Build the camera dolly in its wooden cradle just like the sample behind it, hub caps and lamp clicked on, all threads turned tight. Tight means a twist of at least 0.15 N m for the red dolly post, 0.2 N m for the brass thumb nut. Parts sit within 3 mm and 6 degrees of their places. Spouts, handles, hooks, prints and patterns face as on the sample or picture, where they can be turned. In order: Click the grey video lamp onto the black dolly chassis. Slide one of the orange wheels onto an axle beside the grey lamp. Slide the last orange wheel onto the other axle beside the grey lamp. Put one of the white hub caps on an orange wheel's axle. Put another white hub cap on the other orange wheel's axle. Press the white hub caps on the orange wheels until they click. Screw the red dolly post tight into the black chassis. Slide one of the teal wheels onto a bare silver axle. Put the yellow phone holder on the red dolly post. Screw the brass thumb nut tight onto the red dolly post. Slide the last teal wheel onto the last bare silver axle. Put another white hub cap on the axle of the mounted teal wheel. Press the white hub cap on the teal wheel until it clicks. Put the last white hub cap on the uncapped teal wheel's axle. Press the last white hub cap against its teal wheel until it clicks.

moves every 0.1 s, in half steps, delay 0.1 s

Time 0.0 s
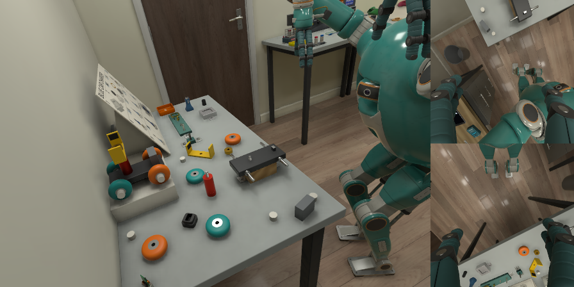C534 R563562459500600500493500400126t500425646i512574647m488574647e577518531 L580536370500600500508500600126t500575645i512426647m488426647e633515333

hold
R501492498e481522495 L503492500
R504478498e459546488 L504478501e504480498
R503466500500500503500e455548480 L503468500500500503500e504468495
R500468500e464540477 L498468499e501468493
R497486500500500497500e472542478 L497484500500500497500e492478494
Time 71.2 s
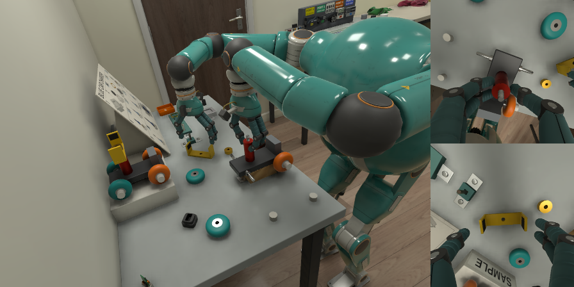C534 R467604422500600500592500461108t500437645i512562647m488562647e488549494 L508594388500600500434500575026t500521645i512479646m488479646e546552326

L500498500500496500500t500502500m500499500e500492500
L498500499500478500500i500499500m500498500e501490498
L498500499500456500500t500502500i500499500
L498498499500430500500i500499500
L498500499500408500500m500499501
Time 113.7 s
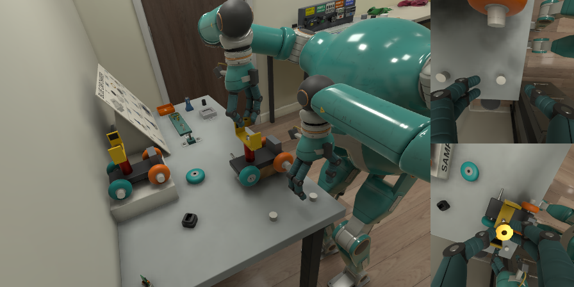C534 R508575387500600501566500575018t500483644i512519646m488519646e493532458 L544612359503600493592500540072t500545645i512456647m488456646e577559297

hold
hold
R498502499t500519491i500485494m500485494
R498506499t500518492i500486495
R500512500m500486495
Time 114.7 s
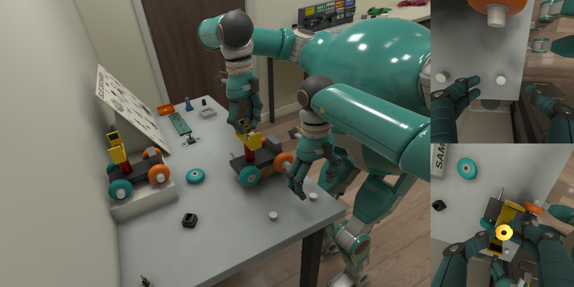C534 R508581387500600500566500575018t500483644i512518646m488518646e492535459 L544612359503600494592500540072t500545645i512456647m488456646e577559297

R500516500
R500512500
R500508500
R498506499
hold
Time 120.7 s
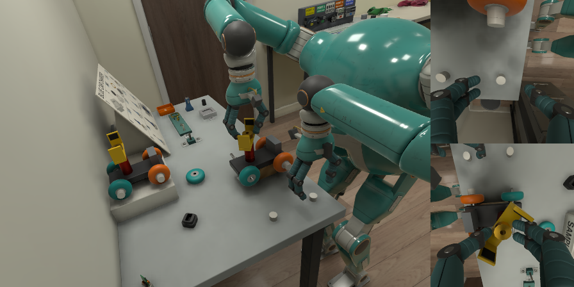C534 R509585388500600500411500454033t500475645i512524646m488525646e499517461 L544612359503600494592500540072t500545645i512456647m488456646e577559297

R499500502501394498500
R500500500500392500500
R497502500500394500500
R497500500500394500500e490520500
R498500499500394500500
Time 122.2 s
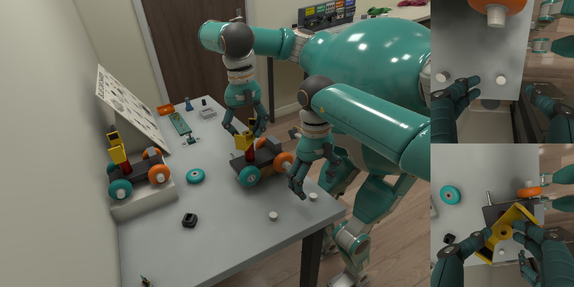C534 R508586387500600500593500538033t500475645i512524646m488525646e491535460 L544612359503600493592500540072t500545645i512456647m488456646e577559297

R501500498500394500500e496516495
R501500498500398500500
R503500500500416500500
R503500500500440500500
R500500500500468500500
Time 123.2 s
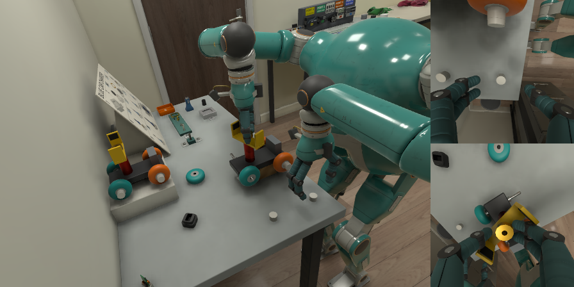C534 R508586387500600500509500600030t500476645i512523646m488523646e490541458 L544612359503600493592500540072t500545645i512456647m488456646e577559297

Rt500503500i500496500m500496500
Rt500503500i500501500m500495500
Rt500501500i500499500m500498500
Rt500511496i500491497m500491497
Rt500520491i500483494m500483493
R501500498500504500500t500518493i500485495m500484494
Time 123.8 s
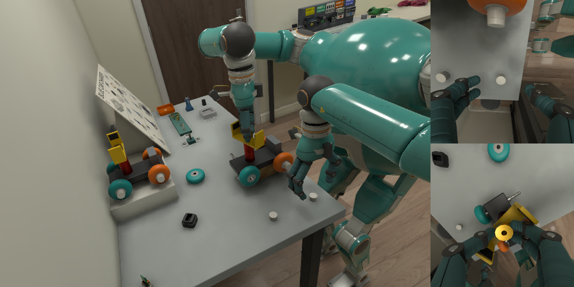C534 R508586387500600500509500600021t500482644i512520646m488520646e490541458 L544612359503600493592500540072t500545645i512456647m488456646e577559297

R500500500500522500500i500485495m500484494e503490500
R500500500500546500500
R498500499500574500500m500485495
R497500500500596500500t500515494i500487496e504482501
R497500500500604500500t500517493i500485495m500484495
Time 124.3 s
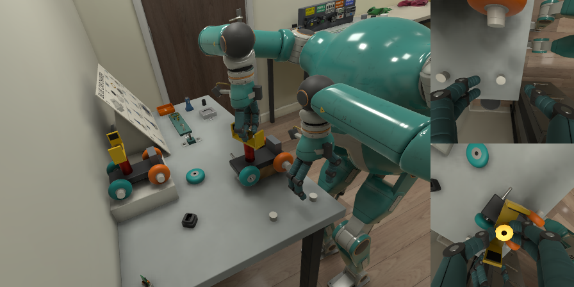C534 R508586387500600500550500586019t500483644i512519646m488519646e491539459 L544612359503600494592500540072t500545645i512456647m488456646e577559297

R499500502500606500500t500518492i500484495m500484494
R499500502500606500500i500485495e504484505
R499500502500606500500t500517493m500485495
R500500503499606502500e505478504
R500500503499606502500t500516493i500486495m500486495
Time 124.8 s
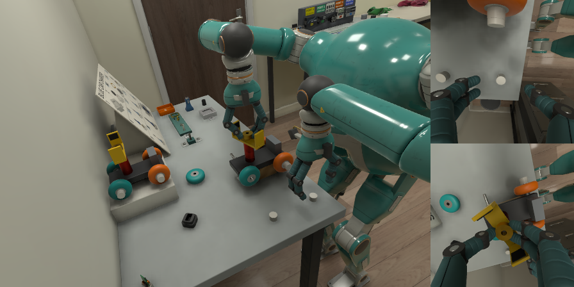C534 R508586388500600500600500503019t500483644i512519646m488519646e492534460 L544612359503600493592500540072t500545645i512456647m488456646e577559297

R500500503500606500500i500487495e509476502
R500500503500608500500t500515494i500488496m500487496
R502500501500608500500
R502500501500606500500e508480503
R502500501500606500500
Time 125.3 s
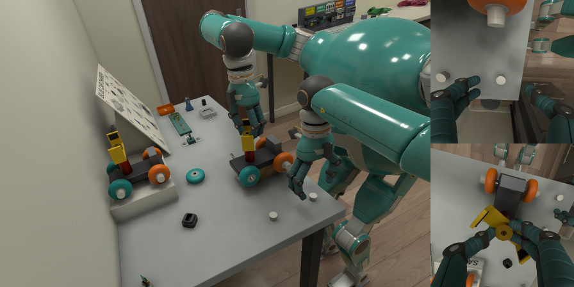C534 R508586388500600500556500417019t500482644i512518646m488519646e493529461 L544612359503600494592500540072t500545645i512456647m488456646e577559297

R502500501500606500500e512474501
R502500501500606500500t500514494i500489496m500488495
R503500500500606500500m500488496
R501500498500606500500t500513495e511478499
R501500498500606500500
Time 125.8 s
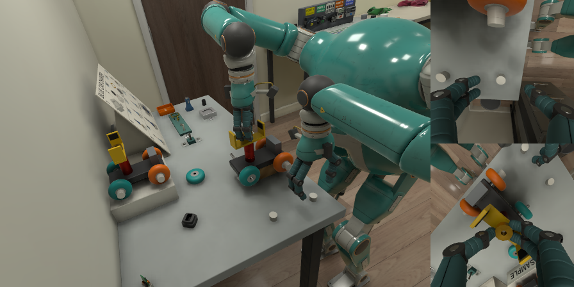C534 R509586388500600500460500409019t500482644i512519646m488519646e496522462 L544612359503600493592500540072t500545645i512456647m488456646e577559297

R501500498499608502500e516472499
R501500498499606502500
R501500498500606500500
R500500497500606500500e518474493
R500500497500606500500
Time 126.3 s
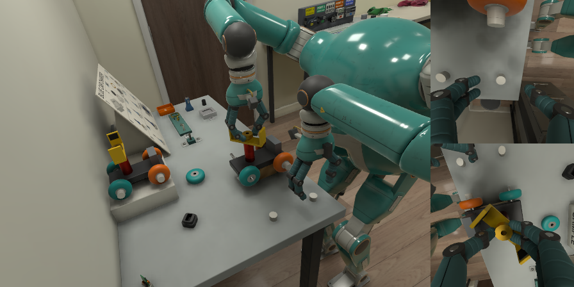C534 R509586388500600500401500486019t500482644i512518646m488518646e500516461 L544612359503600494592500540072t500545645i512456647m488456646e577559297

R498500499500606500500e522470494
R497500498500606500500t500514494
R497500498499604502500
R496500499499584502500t500515493i500488496
R497500500500560500500t500516493m500487495e516482495
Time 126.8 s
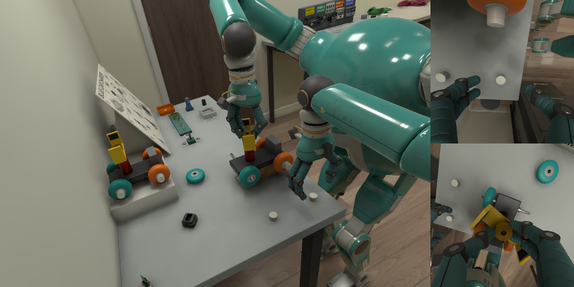C534 R509586387500600500433500574019t500482644i512518646m488518646e505508459 L544612359503600494592500540072t500545645i512456647m488456646e577559297

R498500499500534500500
Rt500517493i500487496m500486495
R497498500
hold
Rt500513495i500490497m500490497
Rt500505499i500497499m500496499
Rt500499500i500501500m500501500
Rt500498500i500502500m500502500
Rt500497500i500503500m500503500
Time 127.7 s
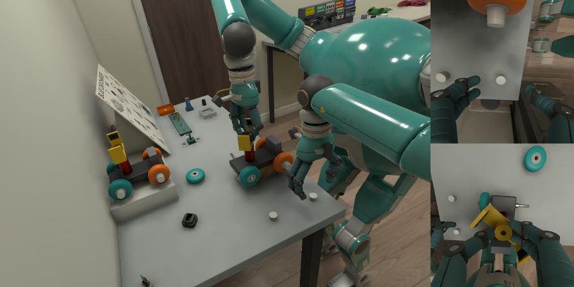C534 R509586387500600500451500587021t500481645i512519646m488519647e508506459 L544612359503600493592500540072t500545645i512456647m488456646e577559297

Rt500497500i500504500m500504500
hold
Rm500503500
Rt500498500i500502500
Rt500498500
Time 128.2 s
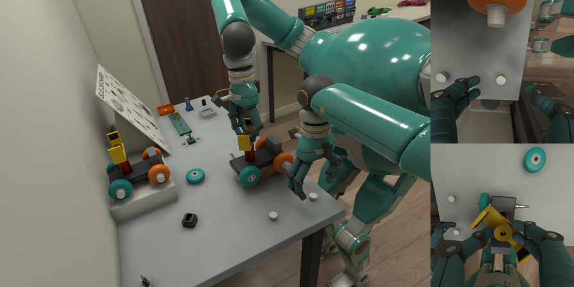C534 R509586387500600500450500587030t500477645i512523646m488524647e508506459 L544612359503600493592500540072t500545645i512456647m488456646e577559297

R500502500500496500500
R502502501500478500500t500498500i500501500
R502500501500454500500
R502500501500426500500
R502500501500404500500e481524505
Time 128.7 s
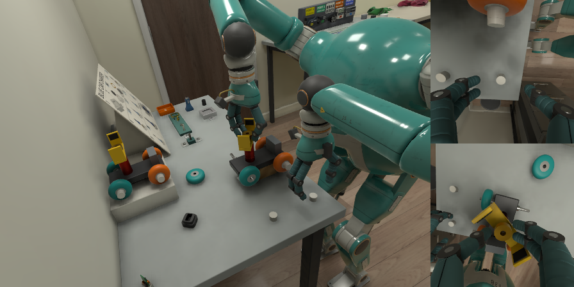C534 R509586387500600500430500571033t500474645i512525646m488525647e506508459 L544612359503600494592500540072t500545645i512456647m488456646e577559297

R502500501502396501500
R502500501500394500500
R500500503501394498500e481526505
R500502503501394498500
R499500502500394500500e486522502
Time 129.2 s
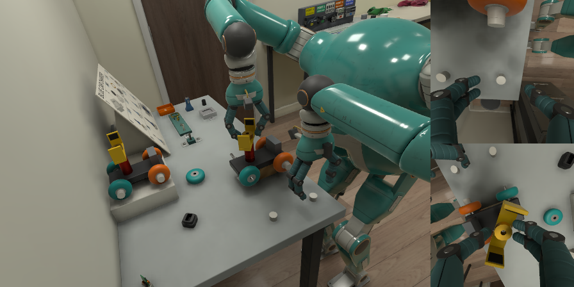C534 R509586388500600500402500480034t500474645i512525646m488525647e501515461 L544612359503600493592500540072t500545645i512456647m488456646e577559297

R499502502500394500500
R499500502500394500500
R499500502500394500500e488522499
R499500502500394500500
R497500500500392500500
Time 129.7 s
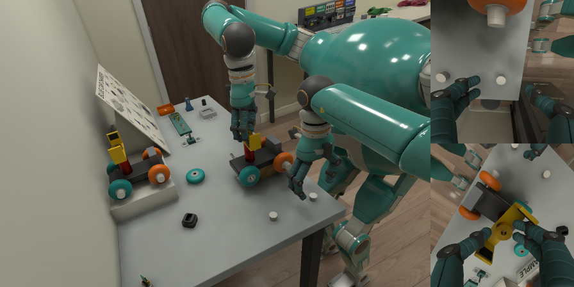C534 R509586388500600500465500406034t500474645i512525646m488525647e497522462 L544612359503600494592500540072t500545645i512456647m488456646e577559297

R498500499501392498500e490524497
R498500499503394500500
R498500499502394501500e494516495
R498500499500394500500
R498500499500394500500
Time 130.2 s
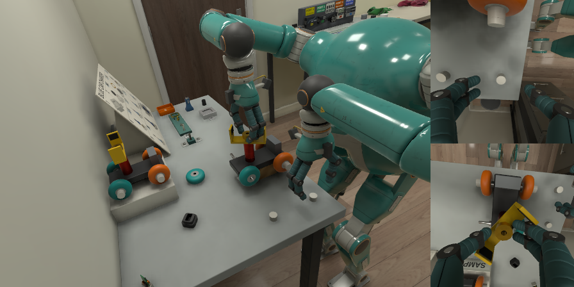C534 R508586388500600500561500421034t500474645i512525646m488525647e494528461 L544612359503600493592500540072t500545645i512456647m488456646e577559297

R500504497501394498500e492522497
R501500496500394500500
R500500497500394500500
R500500497500394500500e495516496
R501500498501394498500
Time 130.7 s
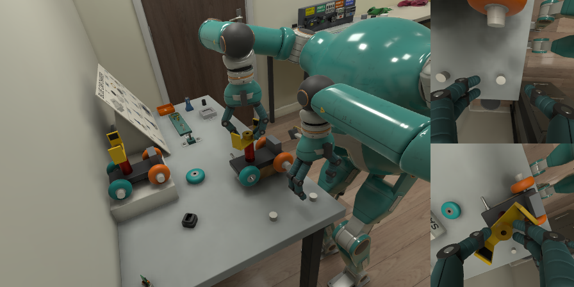C534 R508586388500600500600500510034t500474645i512525646m488525647e492534460 L544612359503600494592500540072t500545645i512456647m488456646e577559297

R501498498500394500500
R502500497500394500500e496516495
R504502498500392500500
R502500497500396500500
R500502500500416500500e499508494
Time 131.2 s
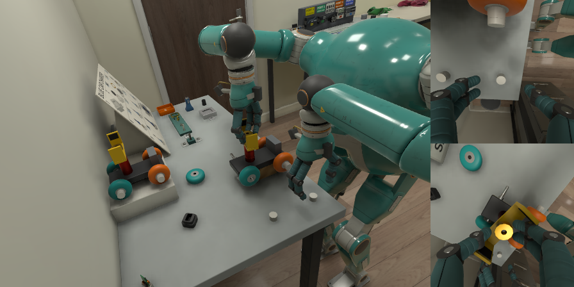C534 R508586387500600500544500590034t500474645i512525646m488525647e491539459 L544612359503600493592500540072t500545645i512456647m488456646e577559297

R500500500500440500500
R502498501500468500500
hold
hold
Rt500503500i500496500m500495500
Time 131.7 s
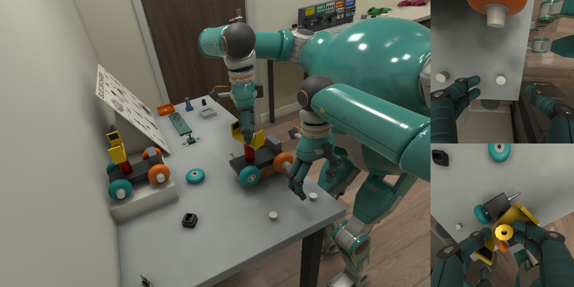C534 R509586387500600500508500600034t500474645i512525646m488525647e490540458 L544612359503600494592500540072t500545645i512456647m488456646e577559297

Rt500504500i500495500
Rm500495500
Rt500504500i500495500m500496500
Rt500504501i500501500m500499500
Rt500501501i500499500m500499500
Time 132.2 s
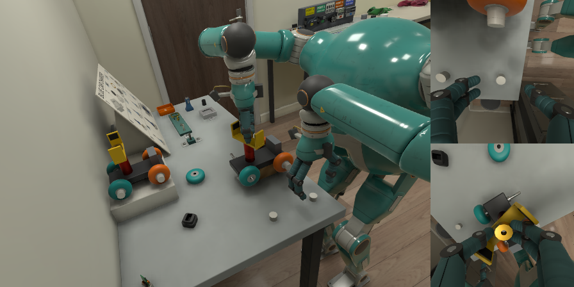C534 R509586387500600500508500600025t500479645i512521647m488520647e490540458 L544612359503600493592500540072t500545645i512456647m488456646e577559297

Rt500505498i500494498m500494498
Rt500512495i500488496m500488496
R500502500500504500500
R498500499500520500500t500511496i500489497m500488496
R498500499500542500500
R498500499500570500500
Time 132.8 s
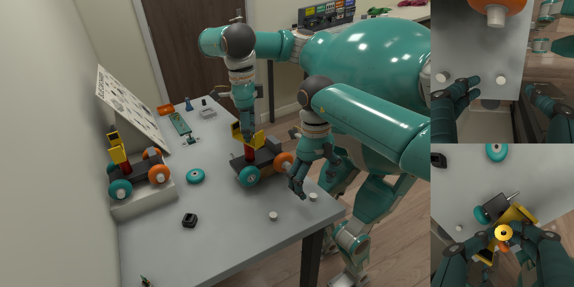C534 R509586387500600500515500599020t500482645i512519646m488518646e490540458 L544612359503600493592500540072t500545645i512456647m488456646e577559297

R497500500500592500500t500513495i500488496m500488496e504482505
R497500500500598500500
R497500500499600502500
R497500500499600502500t500511496i500490497m500490497e504484505
R498500503500600500500i500489497m500489497
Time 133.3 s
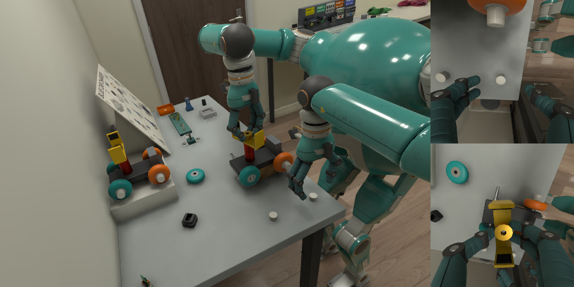C534 R508586387500600500582500557019t500482645i512519646m488518646e491537459 L544612359503600494592500540072t500545645i512456647m488456646e577559297

R498500503500602500500t500512495m500489496e505478506
R499500502500602500500t500513495i500488496m500488496
R500500503500600500500
R499500504500600500500e506482505
R500500503500600500500 Le500494500
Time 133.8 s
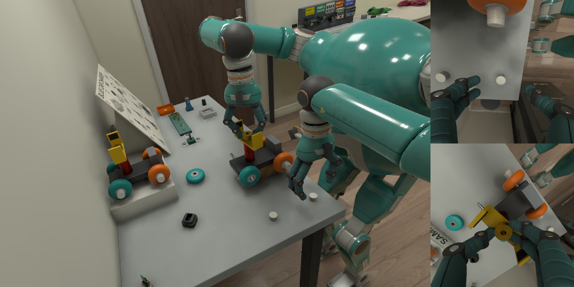C534 R508586388500600500594500465019t500481645i512519646m488517646e492532461 L544612359503600494592500540072t500545645i512456647m488456646e577559297

R500500503500600500500t500511496i500490497m500490497 L500500500
R502500504500600500500t500512495i500489496m500489496
R503500502500600500500e509478502
R502500501502600501500
R503500502500600500500
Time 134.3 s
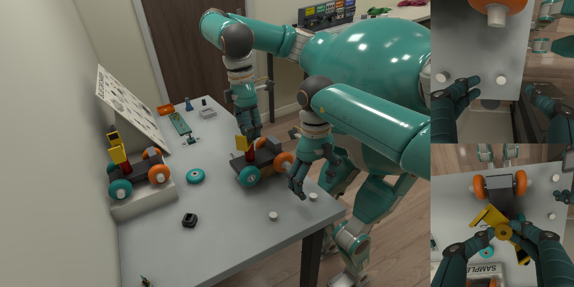C534 R508586388500600500526500403019t500481645i512518646m488518646e494526462 L544612359503600494592500540072t500545645i512456647m488456646e577558297

R503500502500600500500e512476501
R503500500500600500500t500513495i500488496m500488496
R503500500500600500500t500514495
R503498500500602500500e514476498
R501500498500602500500
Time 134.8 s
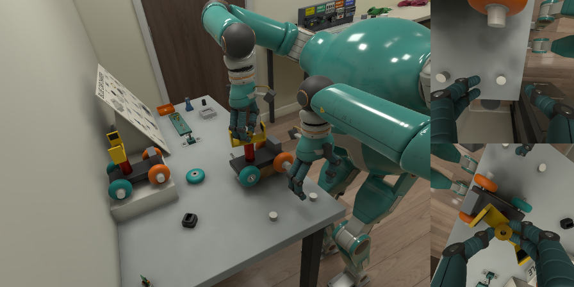C534 R509586388500600500436500423019t500481645i512518646m488517646e497521462 L544612359503600494592500540072t500545645i512456647m488456646e577558297

R501500498500600500500e515474497
R501498498499600502500
R500500497499596502500
R500500497500578500500t500513495i500489496m500489496e514482495
R500498497500556500500t500508497i500493498m500493498
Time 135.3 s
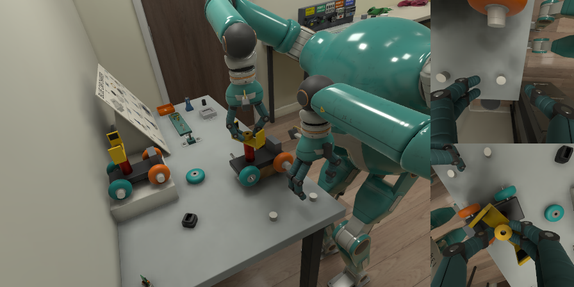C534 R509586388500600500400500507019t500481645i512518646m488517646e501514461 L544612359503600494592500540072t500545645i512456647m488456646e577558297

R500498497500532500500
hold
Rt500509497
Rt500511496i500491497m500491497
Rt500509497i500493498m500493498
Rt500503499i500498499m500497499
Rt500499500i500501500m500501500
Rt500498500i500502500m500502500
Rt500497500i500503500m500503500
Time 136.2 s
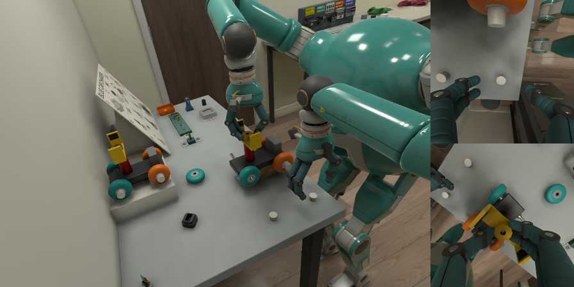C534 R509586388500600500406500534022t500480645i512519646m488518647e503512460 L544612359503600493592500540072t500545645i512456647m488456646e577558297

Rt500496500i500504500m500504500
Rt500495500i500504500m500506499
Rt500497500m500504499
Rm500502500
Ri500501500
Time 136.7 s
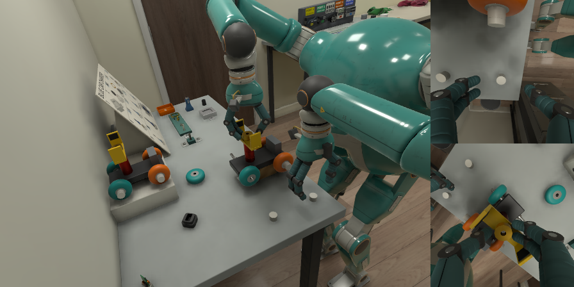C534 R509586387500600500406500533033t500474645i512524647m488524646e503512460 L544612359503600494592500540072t500545645i512456647m488456646e577558297

R500502500500496500500
R500502500500476500500
R500500503500452500500
R500498503500426500500e489514504
R502500501500404500500
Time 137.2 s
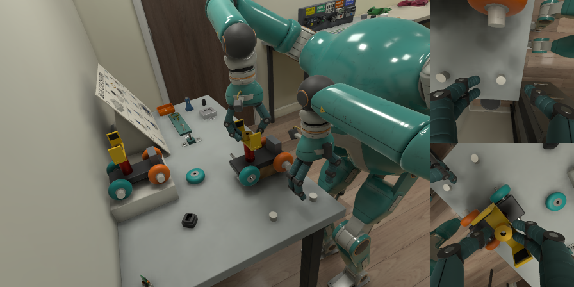C534 R509586388500600500401500515033t500474645i512525647m488525647e501514461 L544612359503600494592500540072t500545645i512456647m488456646e577558297

R502500501500394500500
R499502502501396498500e485524506
R499500502500414500500
R499498502500438500500
R499500502500468500500
